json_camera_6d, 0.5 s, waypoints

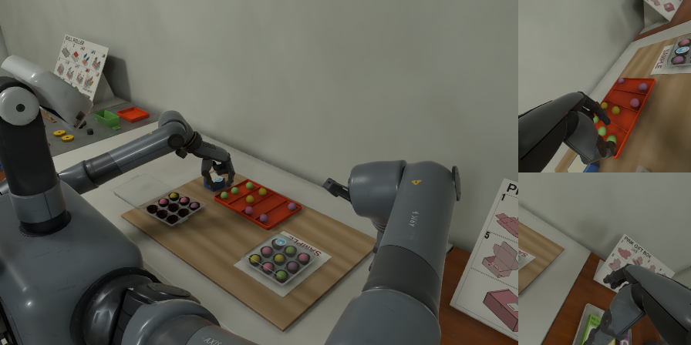R 234 155 756, 0 87 49, 81 -28 52, 96, tips 17 -13 122, 29 106 123, 6 107 125, -18 107 121. L -114 28 1309, 8 87 50, -95 21 -22, 17, tips 16 -24 124, 26 -70 125, 6 -44 75, -13 -40 67. Camera 750, -1 -87 -49
{"right": {"position": [0.234, 0.155, 0.756], "rotation": [-0.588, -0.394, 0.706, 0.809, -0.283, 0.515], "gripper": 0.096, "thumb": [0.017, -0.013, 0.122], "index": [0.029, 0.106, 0.123], "middle": [0.006, 0.107, 0.125], "ring": [-0.018, 0.107, 0.121]}, "left": {"position": [-0.114, 0.028, 1.309], "rotation": [0.295, 0.455, -0.840, -0.952, 0.211, -0.221], "gripper": 0.017, "thumb": [0.016, -0.024, 0.124], "index": [0.026, -0.070, 0.125], "middle": [0.006, -0.044, 0.075], "ring": [-0.013, -0.040, 0.067]}}

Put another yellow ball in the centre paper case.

{"right": {"position": [0.234, 0.155, 0.756], "rotation": [-0.588, -0.395, 0.706, 0.809, -0.282, 0.516], "gripper": 0.096, "thumb": [0.017, -0.013, 0.122], "index": [0.029, 0.106, 0.124], "middle": [0.006, 0.107, 0.125], "ring": [-0.018, 0.107, 0.121]}, "left": {"position": [-0.036, 0.044, 1.323], "rotation": [0.294, 0.448, -0.844, -0.947, 0.258, -0.193], "gripper": 0.017, "thumb": [0.016, -0.023, 0.124], "index": [0.025, -0.070, 0.125], "middle": [0.006, -0.044, 0.075], "ring": [-0.013, -0.040, 0.067]}}
